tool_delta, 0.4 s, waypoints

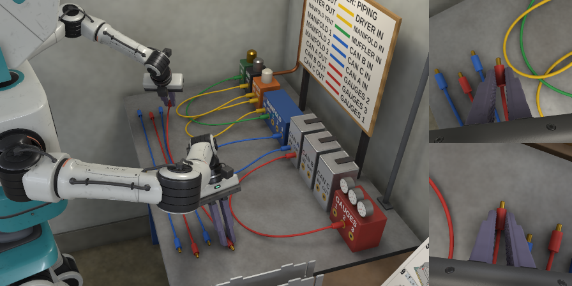R 34 947 814, 25 86 -45, -88 0 -48, 14. L -163 888 1402, 6 86 50, 100 -2 -8, 15. Base. Camera 1815, 0 61 79, 100 0 0

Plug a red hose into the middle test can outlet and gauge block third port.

R514475429510501481486 L498502473492497505486
